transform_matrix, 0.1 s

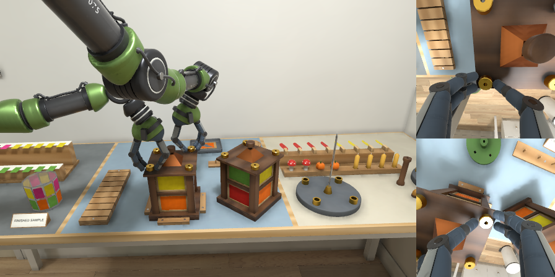R 586 -16 194, 5 -3 -100, 89 -45 6, 26, tips 0 -22 145, 12 21 147, -12 21 146. L 424 -2 194, -4 6 -100, 54 -84 -7, 26, tips 0 22 145, 12 -21 147, -12 -21 146. Base. Camera -33 -633 624, 69 60 -42, 64 -77 -4
right matrix: 0.447 0.893 0.053 0.586 0.894 -0.447 -0.029 -0.016 -0.002 0.060 -0.998 0.194; gripper: 0.026; thumb: 0.000 -0.022 0.145; index: 0.012 0.021 0.147; middle: -0.012 0.021 0.146
left matrix: 0.840 0.541 -0.040 0.424 0.543 -0.838 0.058 -0.002 -0.002 -0.071 -0.997 0.194; gripper: 0.026; thumb: 0.000 0.022 0.145; index: 0.012 -0.021 0.147; middle: -0.012 -0.021 0.146
base: 0.000 0.000 0.000

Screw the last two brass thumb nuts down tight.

right matrix: 0.279 0.959 0.048 0.584 0.960 -0.278 -0.019 -0.016 -0.005 0.052 -0.999 0.194; gripper: 0.028; thumb: 0.000 -0.023 0.146; index: 0.012 0.022 0.147
left matrix: 0.728 0.684 -0.035 0.425 0.685 -0.727 0.043 -0.004 0.004 -0.055 -0.998 0.194; gripper: 0.027; index: 0.012 -0.022 0.147
